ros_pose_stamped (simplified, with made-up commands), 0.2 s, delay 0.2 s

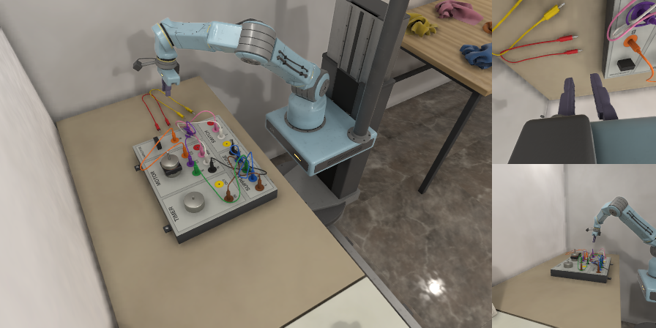R 544 -197 170, 22 -1 -98, 1 100 0, 23. Base. Camera 797 848 918, -32 -59 -74, -87 49 -2
pose: {position: {x: 0.5442, y: -0.1965, z: 0.1702}, orientation: {x: 0.005, y: 0.994, z: -0.002, w: 0.110}}
gripper: {position: 0.0230}
base: {forward: 0.0000, left: 0.0000, turn_left: 0.000}

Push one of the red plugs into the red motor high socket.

pose: {position: {x: 0.5486, y: -0.2158, z: 0.1518}, orientation: {x: -0.136, y: 0.977, z: 0.022, w: 0.162}}
gripper: {position: 0.0236}
base: {forward: 0.0000, left: 0.0001, turn_left: 0.000}
